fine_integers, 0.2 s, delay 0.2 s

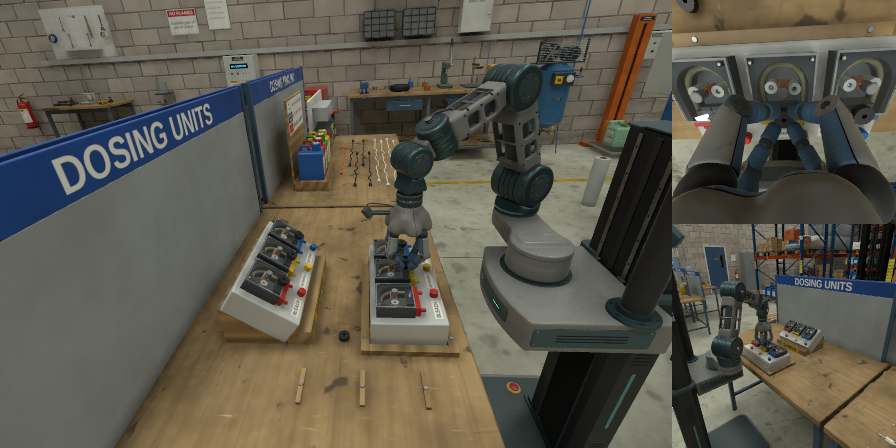R 377 6 128, 0 0 -100, -74 -67 0, 19, tips 0 -19 156, 19 0 157, 0 19 156, -19 0 157. Base. Camera 474 723 612, 9 -88 -46, -100 -8 -5
37679,608,12822,-28725,12720,-46,1938,0,-1941,15640,1948,0,15713,0,1897,15642,-1878,0,15700,0,0,0

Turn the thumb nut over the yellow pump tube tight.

37670,606,13357,-29407,11007,-53,2500,0,-2141,15666,2136,0,15726,0,2238,15654,-2223,0,15724,2,1,-6
